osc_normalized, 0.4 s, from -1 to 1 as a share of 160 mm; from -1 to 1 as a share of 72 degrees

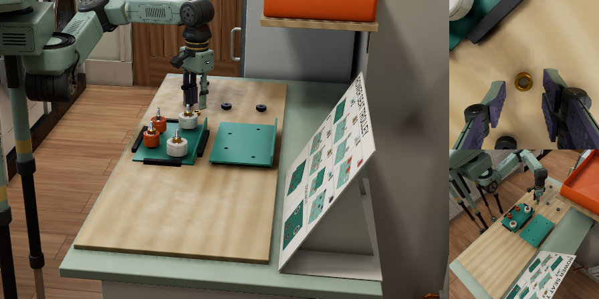R 588 138 54, 0 0 -100, -68 74 0, 37. Base. Camera 617 -1782 796, 2 91 -42, 100 -2 2

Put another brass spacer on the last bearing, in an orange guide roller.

[0.006, -0.005, -0.091, 0.000, 0.000, 0.000, 0.38, 0.000, 0.000, 0.000]
